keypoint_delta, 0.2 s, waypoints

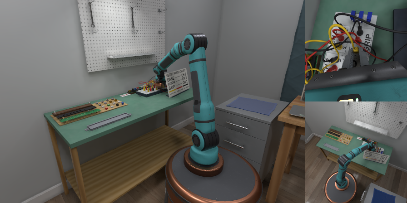R 101 450 1704, 22 83 52, 91 1 -41, 19. Base. Camera 1252, -1 34 94, 100 2 0

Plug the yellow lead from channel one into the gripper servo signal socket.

R500500500496500502504500498 B500500500
